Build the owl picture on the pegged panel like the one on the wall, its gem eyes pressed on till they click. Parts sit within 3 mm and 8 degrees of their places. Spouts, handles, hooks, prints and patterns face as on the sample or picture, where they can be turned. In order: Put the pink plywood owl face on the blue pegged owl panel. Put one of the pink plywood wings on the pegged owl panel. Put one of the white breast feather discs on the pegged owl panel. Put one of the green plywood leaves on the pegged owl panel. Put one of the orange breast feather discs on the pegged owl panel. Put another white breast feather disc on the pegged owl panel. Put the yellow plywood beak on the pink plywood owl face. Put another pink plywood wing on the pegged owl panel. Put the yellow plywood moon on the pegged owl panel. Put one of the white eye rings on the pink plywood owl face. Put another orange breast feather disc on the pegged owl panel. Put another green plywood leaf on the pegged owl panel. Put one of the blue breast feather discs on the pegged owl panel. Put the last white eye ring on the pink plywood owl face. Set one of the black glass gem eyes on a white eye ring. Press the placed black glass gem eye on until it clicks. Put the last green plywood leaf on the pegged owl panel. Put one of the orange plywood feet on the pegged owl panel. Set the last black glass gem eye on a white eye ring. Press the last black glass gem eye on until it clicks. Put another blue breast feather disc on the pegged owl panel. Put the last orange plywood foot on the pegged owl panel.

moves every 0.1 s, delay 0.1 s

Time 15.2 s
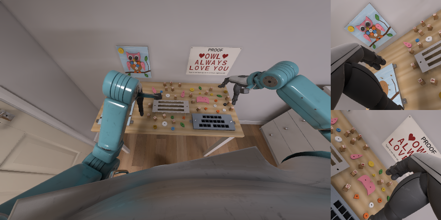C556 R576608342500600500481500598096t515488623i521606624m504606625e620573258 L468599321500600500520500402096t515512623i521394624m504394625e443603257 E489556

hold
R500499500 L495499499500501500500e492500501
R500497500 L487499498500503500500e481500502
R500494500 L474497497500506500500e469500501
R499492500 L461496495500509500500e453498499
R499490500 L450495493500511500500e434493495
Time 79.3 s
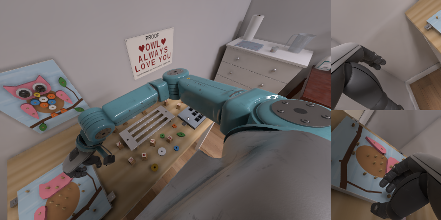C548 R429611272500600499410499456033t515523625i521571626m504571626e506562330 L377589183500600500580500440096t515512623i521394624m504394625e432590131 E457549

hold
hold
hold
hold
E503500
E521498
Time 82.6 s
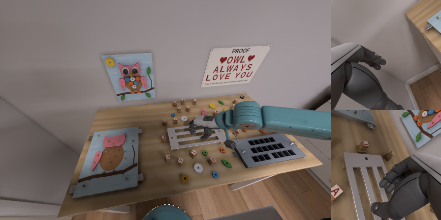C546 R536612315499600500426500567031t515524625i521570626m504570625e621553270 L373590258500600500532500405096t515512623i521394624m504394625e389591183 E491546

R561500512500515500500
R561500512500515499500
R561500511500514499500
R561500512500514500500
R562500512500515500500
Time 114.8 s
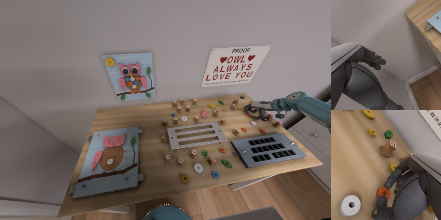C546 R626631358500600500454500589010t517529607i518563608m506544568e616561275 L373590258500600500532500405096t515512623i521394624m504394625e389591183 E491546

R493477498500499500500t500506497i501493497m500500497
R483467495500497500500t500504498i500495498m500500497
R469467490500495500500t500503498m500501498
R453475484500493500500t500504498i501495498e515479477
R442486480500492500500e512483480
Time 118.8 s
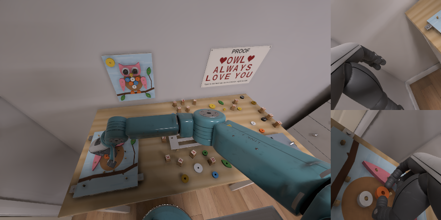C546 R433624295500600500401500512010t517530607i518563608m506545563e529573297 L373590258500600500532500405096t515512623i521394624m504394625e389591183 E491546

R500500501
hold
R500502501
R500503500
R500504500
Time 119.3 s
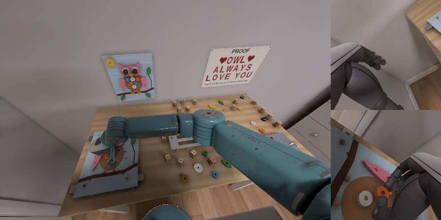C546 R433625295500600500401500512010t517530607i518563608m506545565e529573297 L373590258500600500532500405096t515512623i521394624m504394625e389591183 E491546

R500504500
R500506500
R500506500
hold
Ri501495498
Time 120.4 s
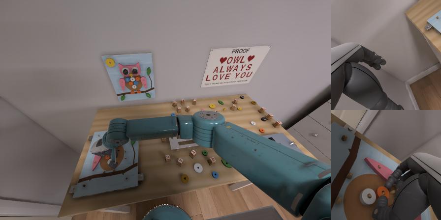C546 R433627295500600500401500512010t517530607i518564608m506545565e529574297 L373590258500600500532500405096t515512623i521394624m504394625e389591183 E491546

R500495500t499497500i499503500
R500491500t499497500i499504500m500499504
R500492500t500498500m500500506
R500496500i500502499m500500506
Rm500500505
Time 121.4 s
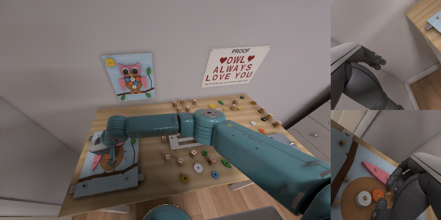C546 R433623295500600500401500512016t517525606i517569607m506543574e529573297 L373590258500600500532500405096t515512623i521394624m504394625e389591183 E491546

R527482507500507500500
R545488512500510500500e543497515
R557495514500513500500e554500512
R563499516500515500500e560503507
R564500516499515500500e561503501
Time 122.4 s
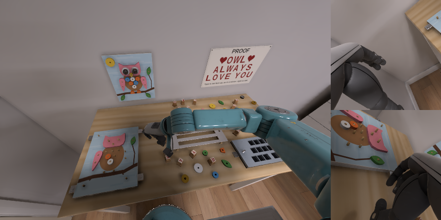C546 R487616309500600501416500554018t517524606i517569608m506544574e578571300 L373590258500600500532500405096t515512623i521394624m504394625e389591183 E491546

R564500517499516500500e555486474
R564500516500516499500e551484470
R564500516500515499500
R564500516500515500500
R564501516500515500500
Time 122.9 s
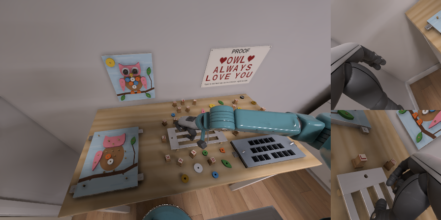C546 R521616318500600500434500575018t517524606i517569608m506544574e607564285 L373590258500600500532500405096t515512623i521394624m504394625e389591183 E491546

R564500516500515499500
R564500517500515499500
R564500517500515500500
R564500516500515500500
R564500516500515500500
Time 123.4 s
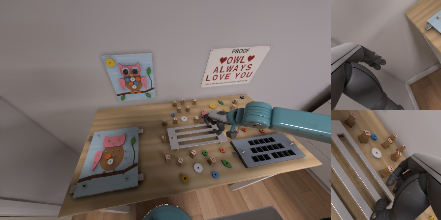C546 R555616326500600500457500590018t517524606i517569608m506544574e624554265 L373590258500600500532500405096t515512623i521394624m504394625e389591183 E491546

R564500517500515500500
R564500517500515499500
R564500516500516499500
R564500516500516500500
R564500516500515500500
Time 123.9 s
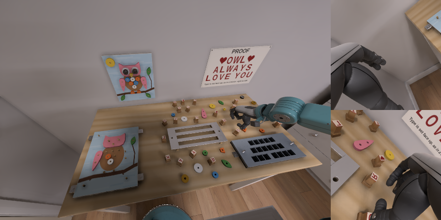C546 R589616335500600500484500599018t517524606i517569608m506544574e629545252 L373590258500600500532500405096t515512623i521394624m504394625e389591183 E491546

R563500516500515500500
R561500516500514499500
R552503513500512499500
R538509510501509499500
R523512506501506499500
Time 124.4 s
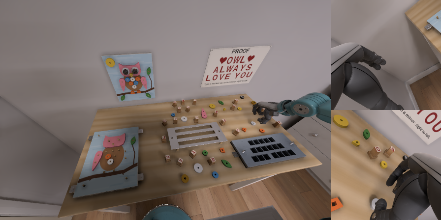C546 R620617342500600500509500600018t517524606i517569608m506544574e629544251 L373590258500600500532500405096t515512623i521394624m504394625e389591183 E491546

R509511502
R502507501
R500504500500500500500
hold
hold
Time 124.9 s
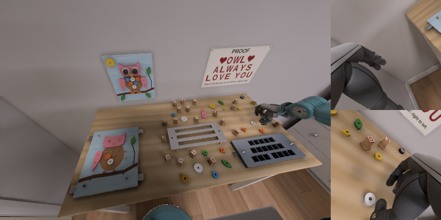C546 R624621344500600500512500599018t517524606i517569608m506544574e629546252 L373590258500600500532500405096t515512623i521394624m504394625e389591183 E491546

hold
R499506500
R498514501
R498522501
R499525501
R500520500
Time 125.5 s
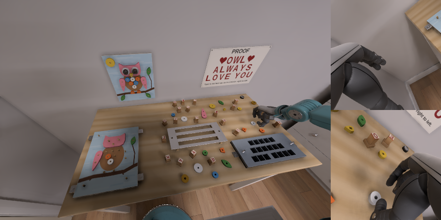C546 R623626344500600500512500599018t517524606i517569608m506544574e628548254 L373590258500600500532500405096t515512623i521394624m504394625e389591183 E491546

R500512500
hold
hold
hold
Rt501505500i501495500
hold
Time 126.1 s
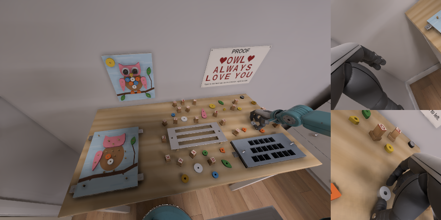C546 R623632344500600500512500599018t517524606i517569608m506544574e627550256 L373590258500600500532500405096t515512623i521394624m504394625e389591183 E491546

Ri500495500
Ri500495500
Rt500502500i500495500
Rt499498500i500499500
Rt500501498i501498498m500500499
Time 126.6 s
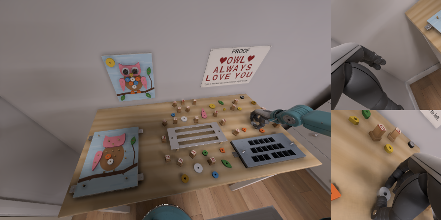C546 R623632344500600500512500599010t518528607i518563608m506544574e627550256 L373590258500600500532500405096t515512623i521394624m504394625e389591183 E491546

Rt500503498i501497498m500500497
Rt500502499i500498499
Rt500504499i500495499m500500497
Rt500503499m500500497
Rt500502499i501496499m500500497
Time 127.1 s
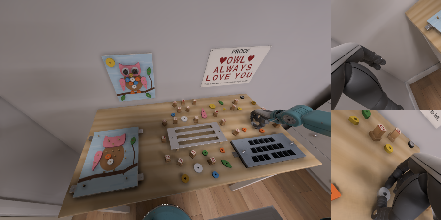C546 R623632344500600500512500599010t518529607i518563608m506544571e627550256 L373590258500600500532500405096t515512623i521394624m504394625e389591183 E491546

Rt500503498i501495498m500500497
R500497500t500504498m500500497
R499488500t500505497i501494497m500500497
R493476499500499500500t500502498i501496498m500500497
R482467496500497500500m500501498
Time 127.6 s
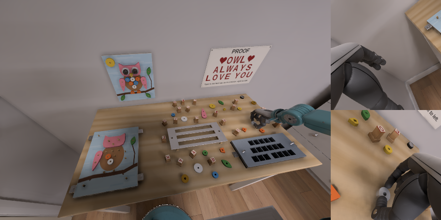C546 R623630344500600500512500599010t518529607i518563608m506544566e628549255 L373590258500600500532500405096t515512623i521394624m504394625e389591183 E491546

R466467493500493500500
R451476489499490500500
R440486486499488500500i500495498
R436495485500487500500t499503498i500494497m500500499
R435499485500487501500t500504498
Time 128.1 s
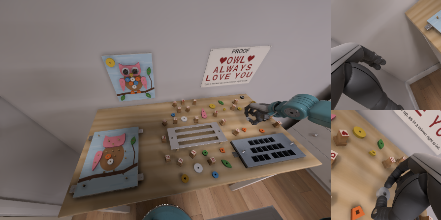C546 R603616339501600500499500600010t518529607i518563608m506545564e629544251 L373590258500600500532500405096t515512623i521394624m504394625e389591183 E491546

R435501485500487501500i501493497
R435501485500487500500t500505497i502492496
R435500485499487500500t500506497m500500499
R435500486499487501500
R435500486500487501500e484522529
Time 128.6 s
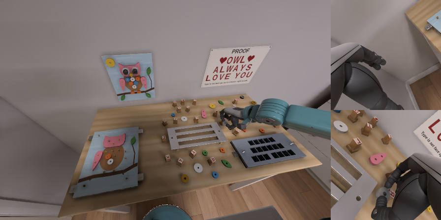C546 R569616331501600500475500597010t518529607i518563608m506545563e626551259 L373590258500600500532500405096t515512623i521394624m504394625e389591183 E491546

R435500485500486500500t500505497i501493497e480523532
R435500485500486500500i501492497e474523535
R435501485500487500500i501493497e469525536
R435500485500487501500t499502498i500495498e463525536
R435500486500487501500i500496498m500500501e458524535
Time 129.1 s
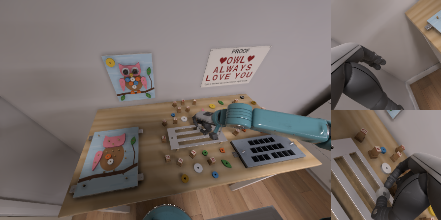C546 R534616324501600500452500588010t518529607i519563608m506545563e614564276 L373590258500600500532500405096t515512623i521394624m504394625e389591183 E491546

R436500485500487500500e453521534
R435500485500487500500m500500502e449518531
R435500485500487500500t500501499e446515528
R435500486500487500500e444512524
R435500485500487500500e443509519
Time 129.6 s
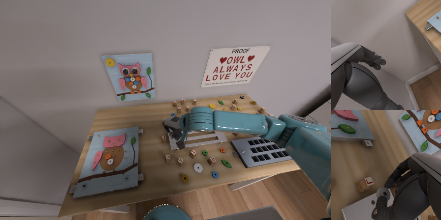C546 R500616316500600500433500574010t517529607i518563608m506545564e589574293 L373590258500600500532500405096t515512623i521394624m504394625e389591183 E491546

R435499485500487501500i501495498e442506515
R435500485500487501500t500503498e442503511
R435501485500487501500t500504498i501494497m500500499e441500507
R435500485500487501500i501493497
R437500485500487501500t500505497m500500498
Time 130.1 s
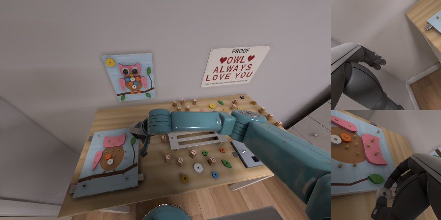C546 R465616308501600500417501556010t518529607i518563608m506545565e558576301 L373590258500600500532500405096t515512623i521394624m504394625e389591183 E491546

R438500486500488501500t500506496i501492496
R448506488500490500500e454486495
R464515492500493501500t500506497e469489495
R481518497501496501500
R493515499
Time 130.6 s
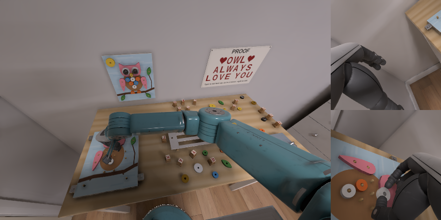C546 R437619301501600500408501539010t518529607i518563608m506545563e532572299 L373591258500600500532500405096t515512623i521394624m504394625e389591183 E491546

R499509500t499505497i501493497
Rt499502498i501495498
Ri501496498m500500501
hold
Rm500500502
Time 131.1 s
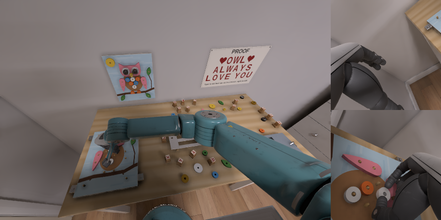C546 R435624301500600500407500538010t517529607i518563608m506545563e530574297 L373591258500600500532500405096t515512623i521394624m504394625e389591183 E491546

R501501500
R501502501499500500500
R501503501
R500503501
R500503500
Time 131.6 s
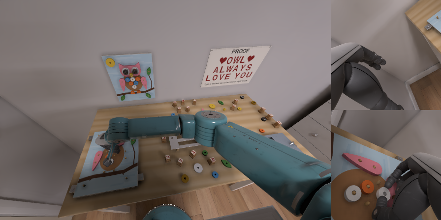C546 R435624301500600500407500538010t517529607i518563608m506545565e530574297 L373591258500600500532500405096t515512623i521394624m504394625e389591183 E491546

R500503500
R500505500
R500507500
R500507500
hold
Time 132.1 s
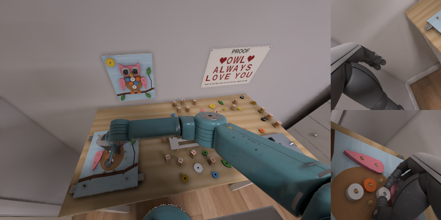C546 R435627301500600500407500538010t517529607i518563608m506545565e530576297 L373591258500600500532500405096t515512623i521394624m504394625e389591183 E491546

hold
hold
Rt500501499i500498499
R500499500t501500500i500499500
R500497500t500499500i500501500
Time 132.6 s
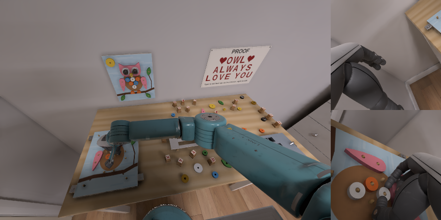C546 R435628301500600500407500538010t517529607i518563608m506545565e530576296 L373591258500600500532500405096t515512623i521394624m504394625e389591183 E491546

R500495500t500498500i500502500
R500490500t499497500i500503500
R503483501i499504500m500499504
R514477506500502500500m500500506
R528475513500505500500m500499507
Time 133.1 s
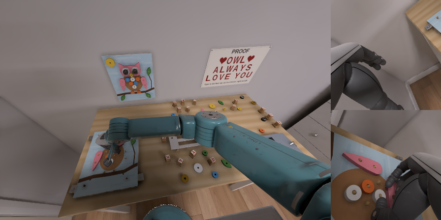C546 R435623301500600500407500538014t517526607i518566608m506544565e531574297 L373591258500600500532500405096t515512623i521394624m504394625e389591183 E491546

R542484519500507500500m500500505e540493514
R552494524500509500500m500500504e550497512
R557499526500510500500e554499507
R558500526500510500500e555499502
R558500526500509500500
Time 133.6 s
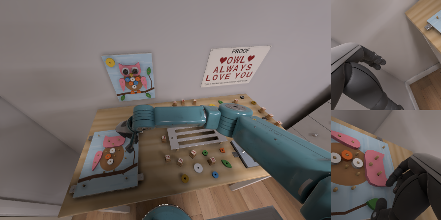C546 R458616311500600500413500550016t517526607i517568608m506544574e552572303 L373590258500600500532500405096t515512623i521394624m504394625e389591183 E491546

R558501526499509499500
R558501526499510499500
R558500526500510500500
R558500526500510500500e547490486
R558500526500510499500e543488485
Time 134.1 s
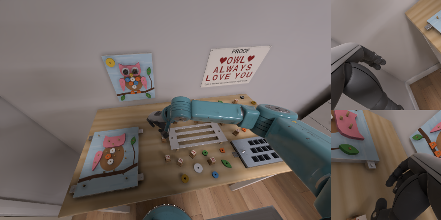C546 R489616325499600500424499564016t517526607i517568608m506544574e580570299 L373591258500600500532500405096t515512623i521394624m504394625e389591183 E491546

R557500526500510499500e540488483
R557501526500509500500e537489481
R558500527500509500500
R558500526500510500500
R558500526500510499500
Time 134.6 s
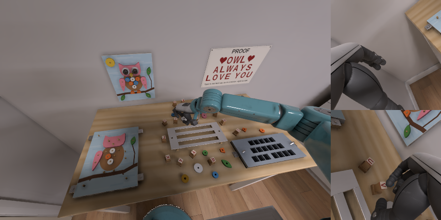C546 R519616339499600500436500577016t517526607i517568608m506544574e601564290 L373590258500600500532500405096t515512623i521394624m504394625e389591183 E491546

R558500526500510499500
R558501526500510500500
R558501526500510500500
R558500526500510500500e512490489
R558500526500510500500e509490492
